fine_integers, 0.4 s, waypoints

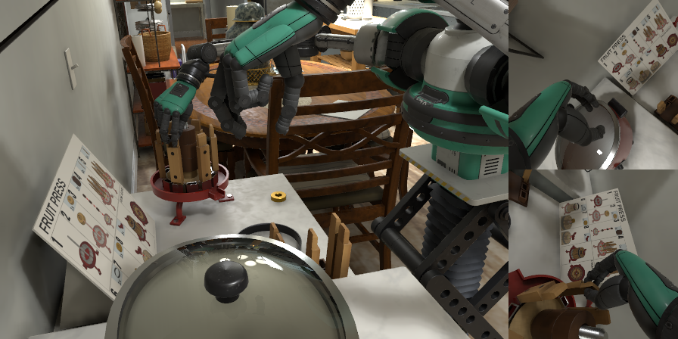R 624 -241 221, 25 -10 -96, 55 83 6, 5, tips 15 35 124, 24 54 126, 6 55 125, -10 43 56, -22 41 51. L 536 312 429, -1 -1 -100, -96 27 0, 33, tips 15 -22 124, 23 -71 126, 6 -71 125, -10 -40 66, -22 -39 59. Base. Camera 649 781 591, -20 -89 -42, -97 23 -3
62407,-24099,22138,8426,27398,-274,456,1526,3494,12425,2441,5379,12572,568,5520,12520,-1041,4340,5562,-2187,4147,5078,53635,31229,42860,18985,-24914,32,3334,1512,-2250,12429,2338,-7089,12556,624,-7079,12541,-983,-4007,6572,-2171,-3915,5922,0,0,0

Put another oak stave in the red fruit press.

62299,-24242,21300,8454,27373,-13,0,1880,5596,11622,2135,4251,12099,522,4537,12024,-1018,4287,5564,-2142,4143,5076,53660,31240,42843,18960,-24934,24,3367,1522,-2255,12430,2341,-7091,12554,622,-7081,12538,-989,-3997,6534,-2154,-3913,5925,0,-8,1
